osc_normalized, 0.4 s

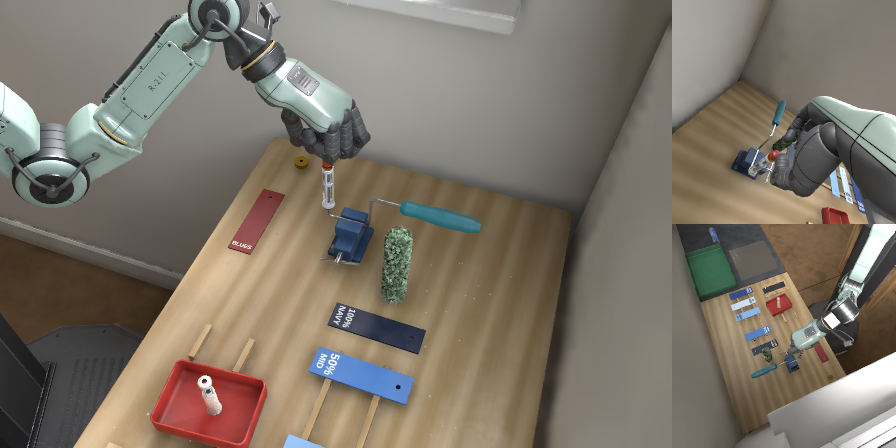R 633 58 207, 7 -3 -100, 88 -47 8, 12, tips 22 34 128, 23 78 131, 8 52 89, -13 48 79. Base. Camera 611 -632 859, 3 64 -76, 100 -6 -1

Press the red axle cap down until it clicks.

[-0.014, 0.007, 0.119, -0.014, -0.012, -0.005, 0.80, 0.000, 0.000, 0.000, 0.000, 0.000, 0.000, 0.000, 0.000, 0.000, 0.000, 0.000, 0.000, 0.000, 0.000, 0.000]
